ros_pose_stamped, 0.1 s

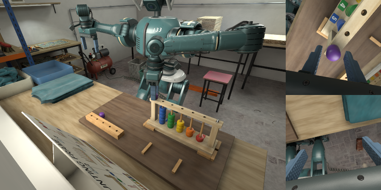R 286 -321 282, 0 0 -100, 0 -100 0, 110. L 370 216 180, 0 0 -100, 93 37 0, 44. Base. Camera 848 534 530, -66 -53 -52, -61 79 -3
right_pose: {position: {x: 0.2860, y: -0.3208, z: 0.2816}, orientation: {x: 1.000, y: 0.000, z: -0.001, w: 0.000}}
right_gripper: {position: 0.1100}
left_pose: {position: {x: 0.3702, y: 0.2164, z: 0.1802}, orientation: {x: 0.560, y: 0.829, z: -0.001, w: 0.003}}
left_gripper: {position: 0.0442}
base: {forward: 0.0000, left: 0.0000, turn_left: 0.000}

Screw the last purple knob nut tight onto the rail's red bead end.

right_pose: {position: {x: 0.2861, y: -0.3208, z: 0.2818}, orientation: {x: 1.000, y: 0.000, z: 0.000, w: 0.000}}
left_pose: {position: {x: 0.3722, y: 0.2119, z: 0.1822}, orientation: {x: 0.549, y: 0.836, z: -0.001, w: 0.003}}
